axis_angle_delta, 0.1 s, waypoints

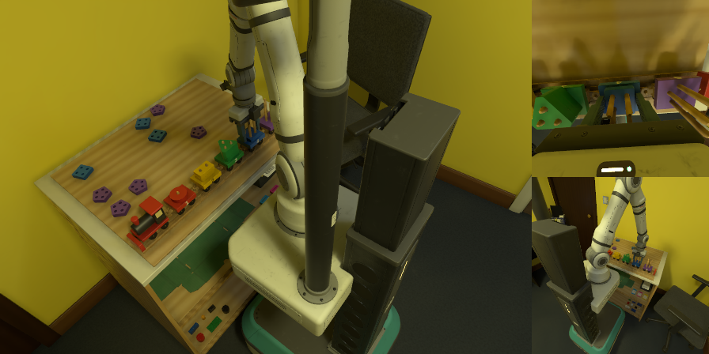R 395 -163 836, 0 0 -100, 0 -100 0, 56. Base. Camera -268 459 1620, 47 -48 -74, -77 -63 -9

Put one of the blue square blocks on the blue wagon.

position: 0.0 0.0 0.1; rotation: 0.31 -0.26 -0.92 0.8; gripper: 6.4
base: 0.0 0.0 0.0
